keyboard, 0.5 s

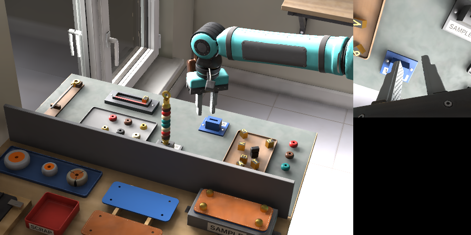R 111 1016 1377, 1 100 -4, -97 0 -26, 29. Base. Camera 1127, 2 60 80, 100 -3 0

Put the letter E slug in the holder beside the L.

> d83 f39 s71 i2 e25
